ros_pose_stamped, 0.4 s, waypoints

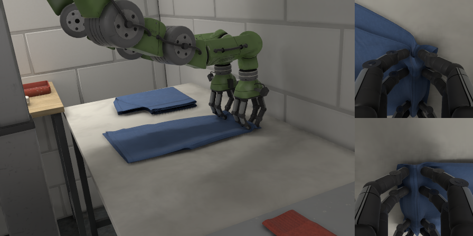R 589 -69 20, 0 0 -100, -100 -1 0, 17, tips 18 -14 148, 18 19 147, -18 16 147, -18 -17 148. L 583 63 20, 1 0 -100, 100 1 1, 12, tips 18 13 147, 18 -15 147, -18 -16 147, -18 22 147. Base. Camera -105 -977 452, 41 85 -33, 88 -46 -9
right_pose: {position: {x: 0.5890, y: -0.0686, z: 0.0201}, orientation: {x: -0.712, y: 0.702, z: -0.001, w: 0.003}}
right_gripper: {position: 0.0172}
right_thumb: {thumb_x: 0.0182, thumb_y: -0.0145, thumb_z: 0.1478}
right_index: {index_x: 0.0184, index_y: 0.0187, index_z: 0.1469}
right_middle: {middle_x: -0.0184, middle_y: 0.0160, middle_z: 0.1473}
right_ring: {ring_x: -0.0184, ring_y: -0.0169, ring_z: 0.1476}
left_pose: {position: {x: 0.5828, y: 0.0629, z: 0.0197}, orientation: {x: 0.702, y: 0.712, z: 0.001, w: 0.003}}
left_gripper: {position: 0.0118}
left_thumb: {thumb_x: 0.0181, thumb_y: 0.0129, thumb_z: 0.1473}
left_index: {index_x: 0.0184, index_y: -0.0149, index_z: 0.1471}
left_middle: {middle_x: -0.0184, middle_y: -0.0159, middle_z: 0.1473}
left_ring: {ring_x: -0.0184, ring_y: 0.0219, ring_z: 0.1475}
base: {forward: 0.0000, left: 0.0000, turn_left: 0.000}

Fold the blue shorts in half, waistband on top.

right_pose: {position: {x: 0.5833, y: -0.0689, z: 0.0163}, orientation: {x: -0.709, y: 0.705, z: 0.003, w: -0.001}}
right_gripper: {position: 0.0007}
right_thumb: {thumb_x: 0.0182, thumb_y: -0.0129, thumb_z: 0.1469}
right_index: {index_x: 0.0184, index_y: 0.0102, index_z: 0.1465}
right_middle: {middle_x: -0.0184, middle_y: 0.0067, middle_z: 0.1465}
right_ring: {ring_x: -0.0184, ring_y: -0.0126, ring_z: 0.1469}
left_pose: {position: {x: 0.5761, y: 0.0632, z: 0.0160}, orientation: {x: 0.702, y: 0.712, z: -0.001, w: -0.004}}
left_gripper: {position: 0.0000}
left_thumb: {thumb_x: 0.0181, thumb_y: 0.0034, thumb_z: 0.1468}
left_index: {index_x: 0.0184, index_y: -0.0063, index_z: 0.1465}
left_middle: {middle_x: -0.0184, middle_y: -0.0067, middle_z: 0.1468}
left_ring: {ring_x: -0.0184, ring_y: 0.0217, ring_z: 0.1467}
base: {forward: 0.0000, left: -0.0001, turn_left: 0.000}
